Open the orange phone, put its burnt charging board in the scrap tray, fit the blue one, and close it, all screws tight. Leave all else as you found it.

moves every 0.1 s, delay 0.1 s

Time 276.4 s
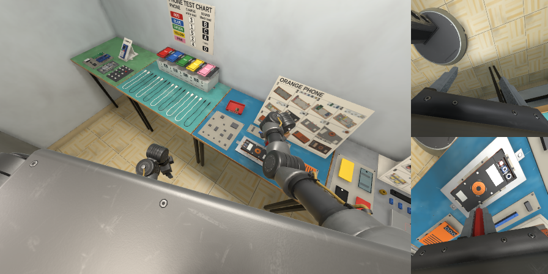C559 R593689348500600500440500580016e565617287 L447698312500600500462500592094e443643236

R499500501501444501500
R499500500501444500500
R498500500501443500500
R499500500500444500500
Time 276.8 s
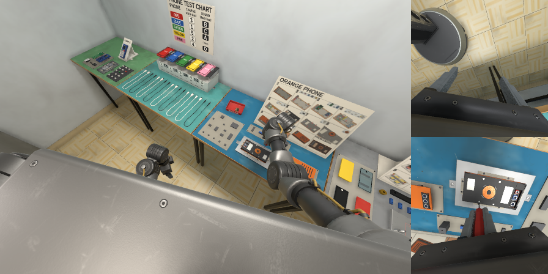C559 R592689349500600500400500509016e569623280 L447698312500600500462500592094e443643236

R499500500500444501500
R499500499500444501500
R498500499501444501500
R499500499501444500500
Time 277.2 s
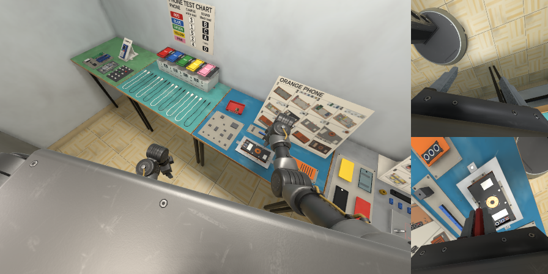C559 R592689348500600499426499433016e573626275 L447698312500600500462500592094e443643236

R500500498500444500500
R500500499500444500500
R500500499500444501500
R500500499500444501500
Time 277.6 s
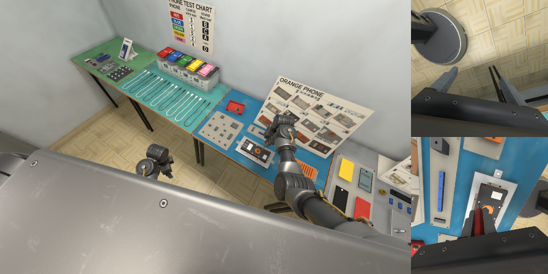C559 R591689348501600500499500400016e576628272 L447698313500600500462500592094e443643236

R501499499500444501500
R501500499500443501500e506498500
R501500499501443501500
R500500499501447500500
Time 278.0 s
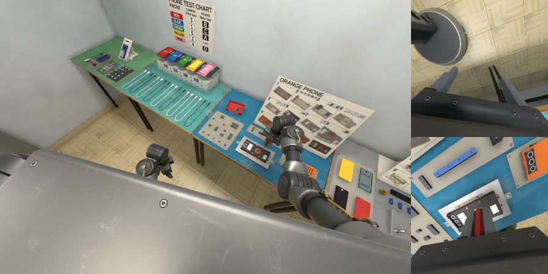C559 R592689347500600499573500432016e579627272 L447698312500600500462500592094e443643236

R501501499500461500500
R501503499499478500500
R500504500500491501500
R499504500
